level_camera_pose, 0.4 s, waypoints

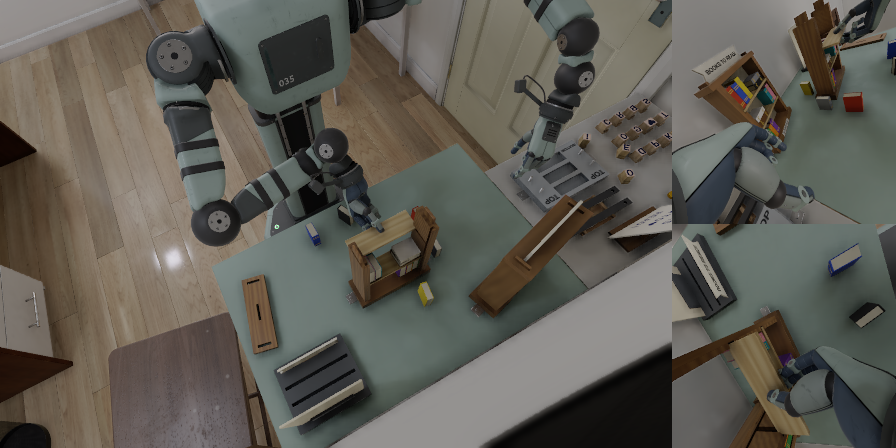R 26 725 355, 64 13 -76, -13 99 6, 1, tips 12 31 104, 20 45 105, 5 44 106, -9 34 48. L 349 748 525, -30 95 4, 14 0 99, 38, tips 13 -5 104, 13 -73 105, 5 -36 62, -8 -34 56. Base. Camera 891, -8 89 46, 100 9 0
R507681339564513424487599506001t500500500i500500500m500500500r500500500 L587687381470595504514500599038t500500500i500500500m500500500r500500500 B500500500

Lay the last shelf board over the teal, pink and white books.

R507681338564513424487599506000t500514495i499495498m499492496 Lt500501500m500499499
